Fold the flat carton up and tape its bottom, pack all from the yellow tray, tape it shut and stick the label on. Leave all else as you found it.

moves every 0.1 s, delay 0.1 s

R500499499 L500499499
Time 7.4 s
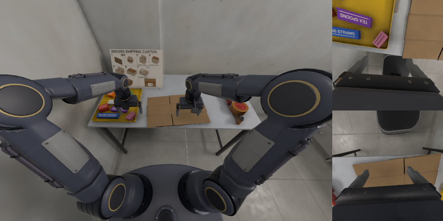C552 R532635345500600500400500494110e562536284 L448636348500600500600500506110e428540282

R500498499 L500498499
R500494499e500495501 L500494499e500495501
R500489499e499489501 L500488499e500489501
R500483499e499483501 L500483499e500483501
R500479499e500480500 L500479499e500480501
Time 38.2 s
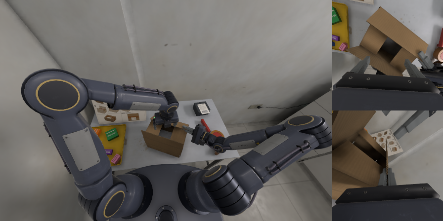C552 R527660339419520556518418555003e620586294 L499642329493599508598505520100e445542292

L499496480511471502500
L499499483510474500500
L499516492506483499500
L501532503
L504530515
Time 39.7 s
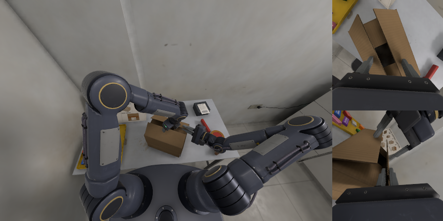C552 R528660339420520557518418554017e621586294 L505658338482597519574500567082e465548299

hold
hold
R512499495
R526499490 L499504499500501500482
R534501489 L499512499
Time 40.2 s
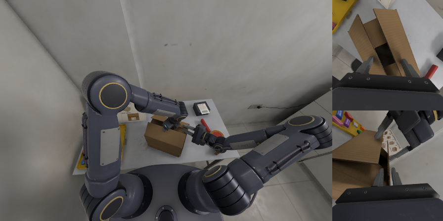C552 R529660339419520556518418555022e621585293 L505658338482597519574500567082e465548299

R533503492500498497505 L499520499500500500480
R529510497497491486500 L498523498
R521516503495483476509 L498520496e505509509
R520520508494479471500 L497520495e505509509
R523521511494478471511 L497518496e507507507
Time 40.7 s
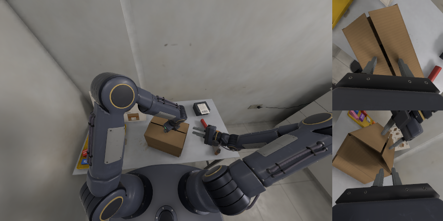C552 R545664336418537544495419558023e615571288 L505665338482596520574500567061e468551303

R525522513494476473500 L497513496e506505504
R526523514493474474504 Le503503502
R528523516492472475500
R528522517491472477503
R529523518490471478500
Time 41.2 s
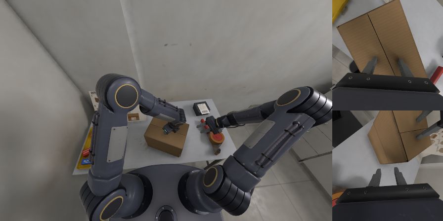C552 R559676344436576504434443549038e597563304 L505669337482596520574500567061e469553304

R529521518489471479504 L498504498
R530520518488470481500
R530519517486469482500
R529517516485469483500
R526515515484470484500
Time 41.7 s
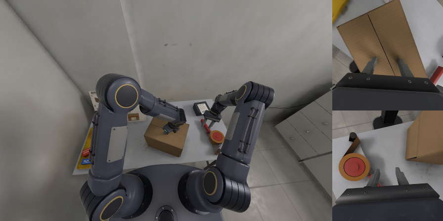C552 R574686353472590466404476516045e579576325 L505669337482596520574500567061e469553304

R523514513481471486500
R519513510480473488500
R511508504487482492500
R503503499495493497500
hold
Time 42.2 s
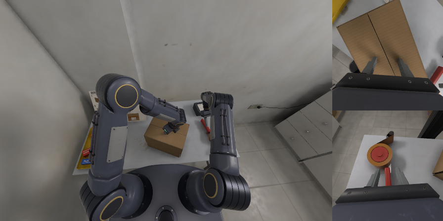C553 R587693361522575438406500467045e564600337 L505669337482596520574500567061e470553303

hold
hold
hold
R499500498
R499500498
hold
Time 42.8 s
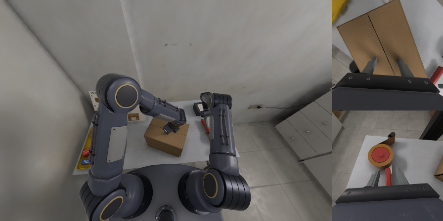C552 R588694361523574437406500466045e564601338 L505669337482596520574500567061e470553304

hold
R500518499500501500500
R500536499500501500497
R500540499500501500500
R499533500
